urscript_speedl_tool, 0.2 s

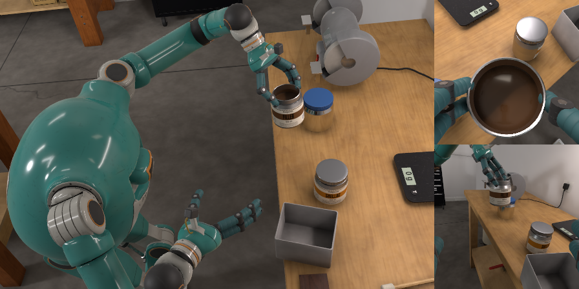R -82 806 582, 49 17 86, 87 -18 -46, 126, tips 0 -75 146, 12 74 147, -12 74 147. L 79 825 939, 46 77 -44, -69 0 -72, 66, tips 0 42 145, 12 -41 146, -12 -43 147. Camera 1047, -9 73 68, 99 13 0

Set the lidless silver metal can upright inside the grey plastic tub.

speedl(in_tool([0.000, 0.000, 0.000, 0.00, 0.00, 0.00]), a=5) # right
rq_move(0) # right
set_thumb([0.000, 0.000, 0.000]) # right
set_index([0.000, 0.000, 0.000]) # right
set_middle([0.000, 0.000, 0.000]) # right
speedl(in_tool([0.123, 0.146, 0.103, -0.42, 0.00, 0.53]), a=5) # left
rq_move(150) # left
set_thumb([0.000, 0.000, 0.000]) # left
set_index([0.000, 0.000, 0.000]) # left
set_middle([0.000, 0.000, 0.000]) # left
